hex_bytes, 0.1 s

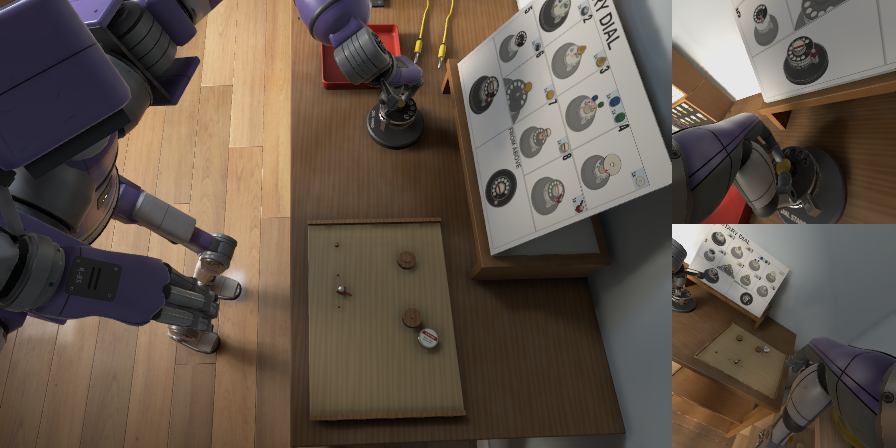R -189 530 136, 0 100 0, 100 0 -5, 96, tips 15 -12 123, 21 106 124, 4 106 125, -13 107 122. L 144 802 615, 0 100 0, -77 0 -64, 7, tips 17 -31 107, 18 -62 108, 7 -43 64, -10 -41 57. Base. Camera 1732, 2 92 40, 100 -2 0

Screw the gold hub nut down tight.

8008008008008008000008008008008008008008008008008008008007FF7F98007FF7FEA7CFFF800800800800800800800800800800800800800800800
